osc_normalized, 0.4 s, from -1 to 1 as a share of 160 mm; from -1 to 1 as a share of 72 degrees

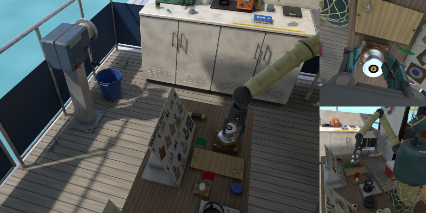R 596 -280 968, 1 0 -100, 100 -3 1, 64. Camera 655 686 1960, 24 -70 -68, -95 -32 0

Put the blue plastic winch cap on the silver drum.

[-0.211, 0.653, -0.150, -0.001, 0.000, 0.053, -0.14]
